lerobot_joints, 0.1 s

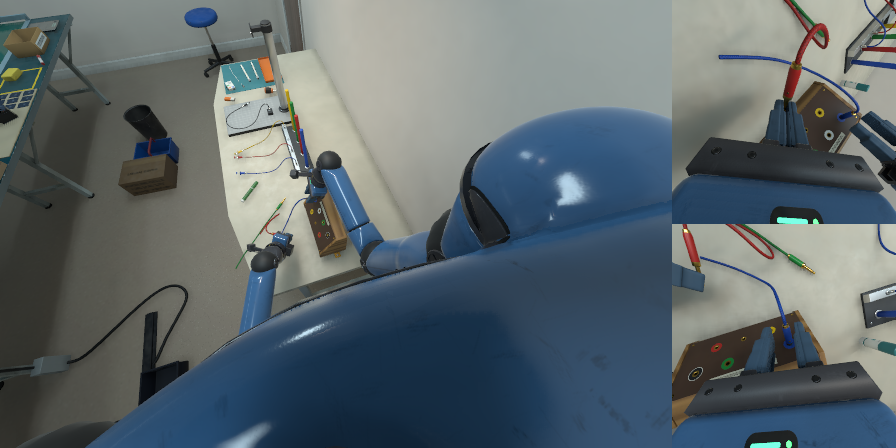R joints 3 12 95 17 -93 106, 560 -176 948, 25 28 -93, 94 -30 16, 30. L joints -29 -7 96 9 -46 -112, 473 -33 877, 54 -43 -72, 46 -57 68, 5. Torso joints 780. Camera 84 -30 1685, 39 -22 -90, -49 -87 0
{"right_j1.pos": 3.2, "right_j2.pos": 11.8, "right_j3.pos": 95.4, "right_j4.pos": 17.3, "right_j5.pos": -92.9, "right_j6.pos": 106.0, "right_grip.pos": 32, "left_j1.pos": -29.4, "left_j2.pos": -6.5, "left_j3.pos": 95.8, "left_j4.pos": 8.5, "left_j5.pos": -46.1, "left_j6.pos": -112.0, "left_grip.pos": 5, "t1.pos": 780.1}

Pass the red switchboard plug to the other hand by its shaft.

{"right_j1.pos": 2.3, "right_j2.pos": 11.1, "right_j3.pos": 99.7, "right_j4.pos": 18.4, "right_j5.pos": -97.6, "right_j6.pos": 111.5, "right_grip.pos": 32, "left_j1.pos": -31.2, "left_j2.pos": -8.6, "left_j3.pos": 96.3, "left_j4.pos": 9.5, "left_j5.pos": -39.3, "left_j6.pos": -118.3, "left_grip.pos": 1, "t1.pos": 780.0}
